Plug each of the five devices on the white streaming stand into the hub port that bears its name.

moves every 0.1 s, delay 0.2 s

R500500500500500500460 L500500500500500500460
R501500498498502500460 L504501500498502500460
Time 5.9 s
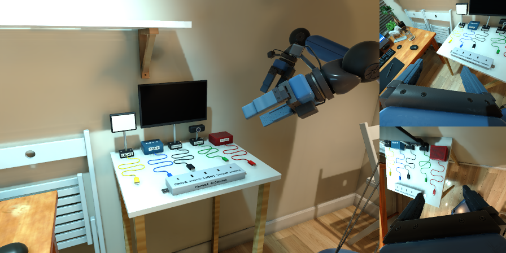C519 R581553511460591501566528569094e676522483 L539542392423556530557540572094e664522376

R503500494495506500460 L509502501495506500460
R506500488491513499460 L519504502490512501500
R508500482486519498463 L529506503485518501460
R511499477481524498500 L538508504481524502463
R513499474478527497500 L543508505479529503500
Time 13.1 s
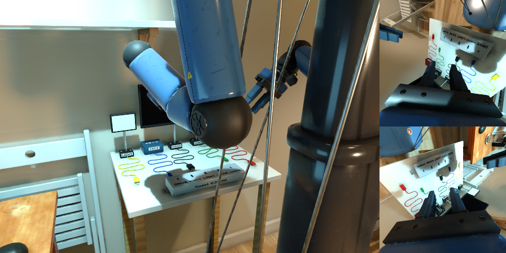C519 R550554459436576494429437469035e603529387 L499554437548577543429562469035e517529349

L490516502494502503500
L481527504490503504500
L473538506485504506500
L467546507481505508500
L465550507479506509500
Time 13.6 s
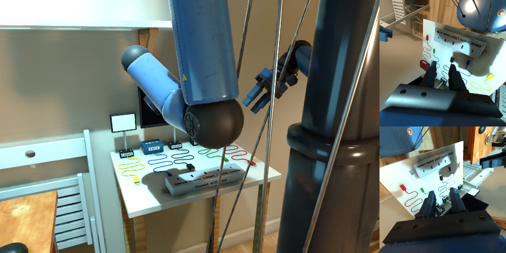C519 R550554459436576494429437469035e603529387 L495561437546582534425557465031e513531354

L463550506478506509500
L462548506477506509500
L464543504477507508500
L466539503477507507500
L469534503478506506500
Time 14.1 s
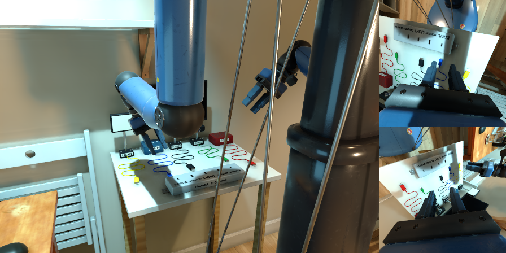C519 R550554459436576494429437469035e603529387 L475588441535593494415529457031e497535377

L472527502481505506500
L477522500484505505500
L484515499488504503500
L490508499493502502500
L496503499497501502500
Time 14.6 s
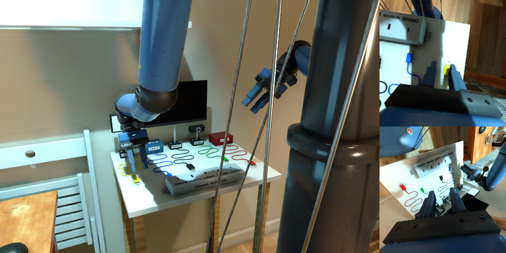C519 R550554459436576494429437469035e603529387 L458606442524586455408504460031e482529403

hold
hold
hold
L500503499500501499500
L500505500500502499500
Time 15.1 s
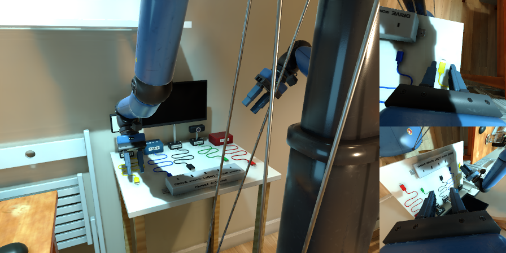C519 R550554459436576494429437469035e603529387 L456608441521583448407500462031e479526408

L501508500499504500500
L501510499499505500500
L501508500500504499500
L501505500500503499500
hold
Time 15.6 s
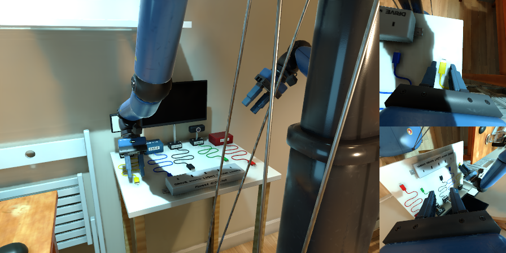C519 R550554459436576494429437469035e603529387 L456611441519582446406500467031e478525411

hold
L500500500500500500468
hold
hold
hold
hold
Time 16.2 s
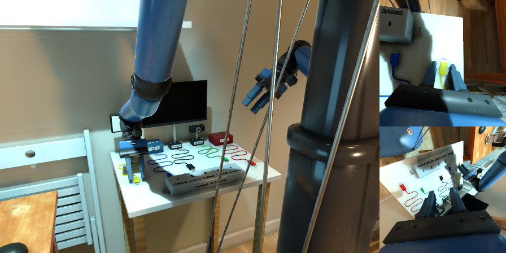C519 R550554459436576494429437469035e603529387 L456613441518582446405501470025e478524412

hold
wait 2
L502497500501501499500
L504494501503502498500
L510491502507506494500
L517488502512511490500
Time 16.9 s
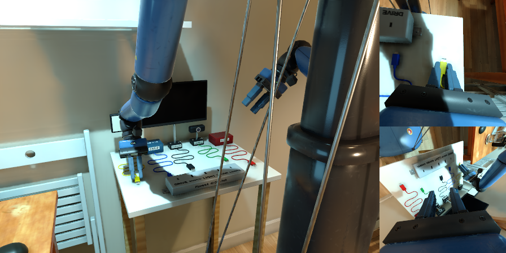C519 R550555459436576494429437469035e603529387 L457611441518583447404503471015e479526410

L524486502517515486500
L529486502521517483500
L532487503524519482500
L533488502526519482500
L534489502526518483500
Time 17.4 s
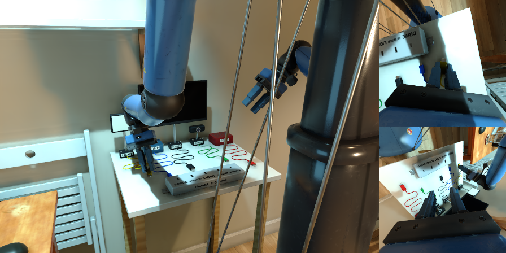C519 R550554459436576494429437469035e603529387 L469605443527591468404529501015e487532395

L535490501527518485500
L535490501528518486500
L536491500528518486500
L536494500529517487500
L537496499530516487500
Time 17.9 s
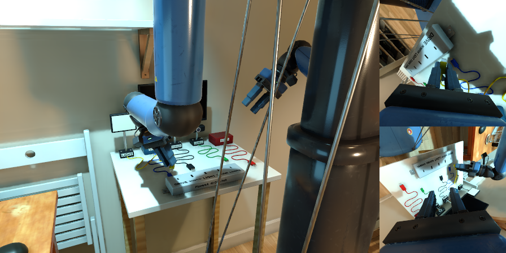C519 R550554459436576494429437469035e603529387 L490599444550587505427539557015e499535372

L536499499529515488500
L534501499528514490500
L530503498524511492500
L524504497519509494500
L516504498513506496500
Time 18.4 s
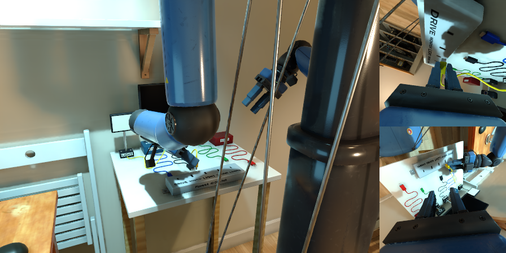C519 R550554459436576494429437469035e603529387 L509598444570565530452511587015e506534361

L509503499508504497500
L504501500
L501500500
hold
hold
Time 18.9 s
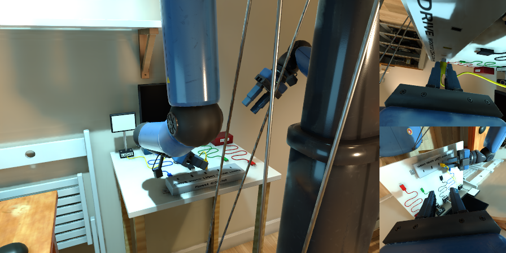C519 R550554459436576494429437469035e603529387 L514600444574558534458500591015e506533360

L500501499
L500503498
L500506499
L500507500
L500507500
L500508500
L500509500
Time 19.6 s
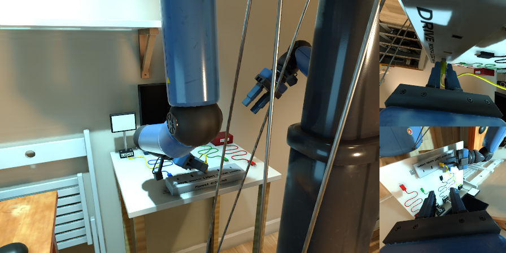C519 R550554459436576494429437469035e603529387 L514602443574558534458500591015e506534361

L501510499
hold
hold
L501504500
L501502500
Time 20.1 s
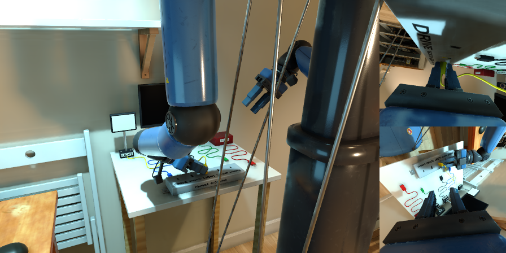C519 R550554459436576494429437469035e603529387 L514604443575556534458500591015e505534362

L501501500
L501500500
L500499500
hold
hold
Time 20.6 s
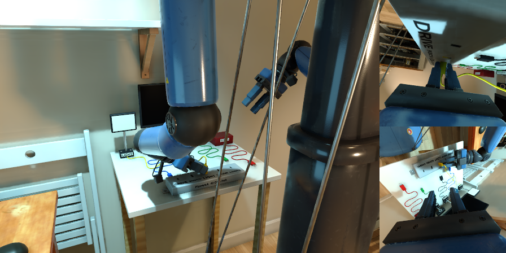C519 R550555459436576494429437469035e603529387 L514604443574558534458500591015e505534361

L500499500500500500520
hold
hold
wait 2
L500500499
hold
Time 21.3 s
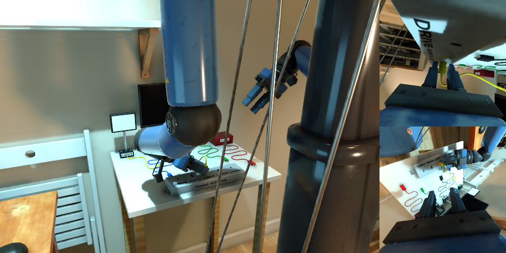C519 R550554459436576494429437469035e603529387 L514604443574558534458500591035e505534361

hold
L498499499
L493498496
L488496493499499500500
L484492491496498501500
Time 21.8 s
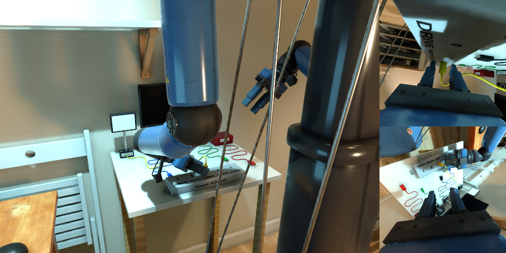C519 R550554459436576494429437469035e603529387 L513603443574558534458500591035e506534361

L483489495490495503500
L486488502483491505500
L490488510477487507500
L495489518472484509500
L499491523470482510500
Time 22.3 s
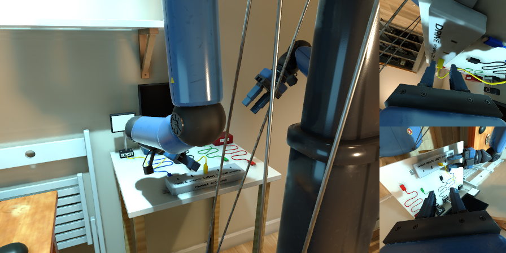C519 R550554459436576494429437469035e603529387 L504598442565570528446518582035e507534361

L501492525470481511500
L503495525471479512500
L505499524472478513500
L506503522472478513500
L506507521473477513500
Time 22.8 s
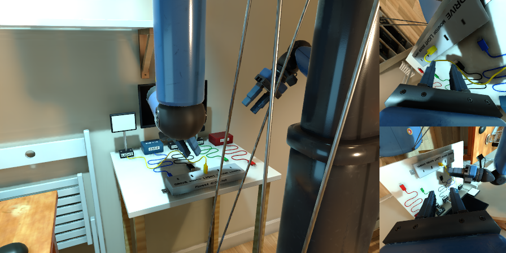C519 R550554459436576494429437469035e603529387 L505594454545589505418539543035e499535372

L504512520474476514500
L502516517475476514500
L499518514477477514500
L495518510479478513500
L493516505482481511500
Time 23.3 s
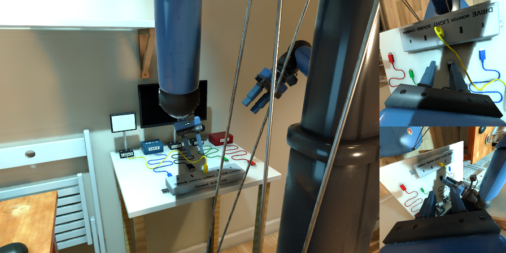C519 R550554459436576494429437469035e603529387 L507602465525592470404520480035e496529405

L491513501487486508500
L491508498492491505500
L493503497497496503500
L495501498500499501500
hold
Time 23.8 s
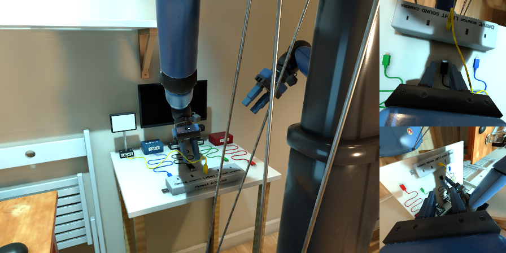C519 R550555459436576494429437469035e603529387 L502608466522587455410500456035e495522421

L500500499500500500500
hold
hold
L500502500500499500500
L500505500
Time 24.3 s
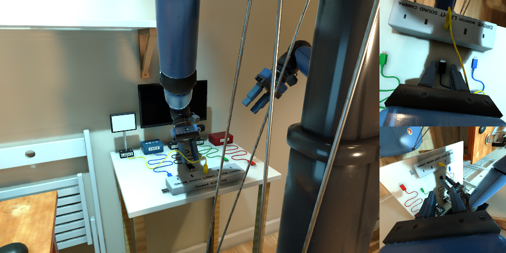C519 R550555459436576494429437469035e603529387 L502608466522587455410500456035e494523420

L500508501499498499500
L500509501499498499500
L500508500499498500500
L500506500
L500503500500499500500
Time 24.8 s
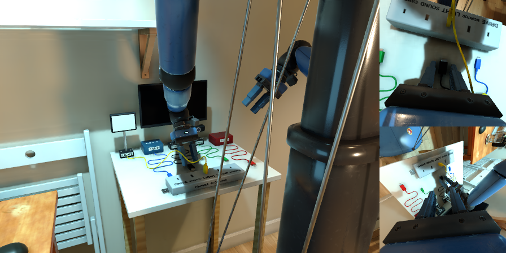C519 R550554459436576494429437469035e603529387 L502612466524586455412500453035e494520425

hold
hold
L500500500500500500464
hold
hold
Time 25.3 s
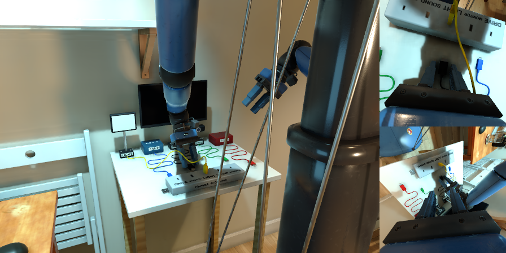C519 R550554459436576494429437469035e603529387 L502613466525586455412500452035e493519426

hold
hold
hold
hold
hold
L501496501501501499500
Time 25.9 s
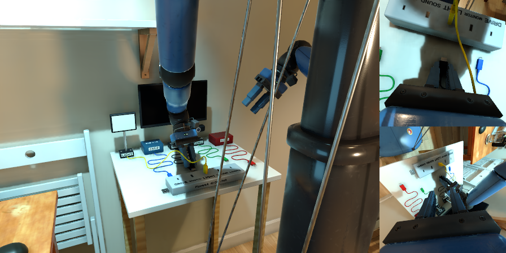C519 R550554459436576494429437469035e603529387 L502613466525586455412500452019e493519426

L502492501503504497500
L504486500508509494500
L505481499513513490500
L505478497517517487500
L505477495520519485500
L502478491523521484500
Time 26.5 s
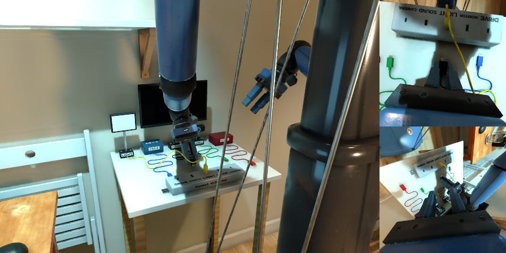C519 R550555459436576494429437469035e603529387 L504606466528589464407516468020e494528410

L499479487525522483500
L496483484527522484500
L494487481528521485500
L494492480529520486500
L494497479530519487500
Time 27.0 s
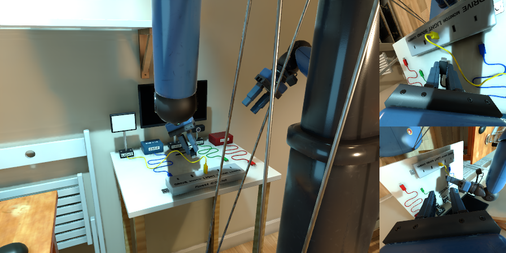C519 R550555459436576494429437469035e603529387 L504596461543590490412544515019e495534389

L496502478531518489500
L498505477532518490500
L501507478532517491500
L502509479531515492500
L502509481527513493500
